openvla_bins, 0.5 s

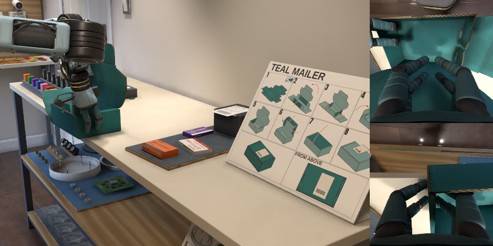R -302 12 1480, 12 90 43, -58 -28 76, 7, tips 18 -12 128, 19 12 129, -19 12 128, -19 -11 128. L -352 -122 1600, 16 98 14, -56 -3 83, 10, tips 18 14 131, 19 -12 131, -19 -14 131, -19 16 131. Base. Camera 1275, -1 -96 -28

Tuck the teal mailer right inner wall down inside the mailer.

128 128 128 128 128 128 0 128 128 128 128 128 128 128 128 128 128 128 128 184 152 70 81 146 81 0 128 121 128 128 132 128 128 134 128 128 122 128 128 128 128
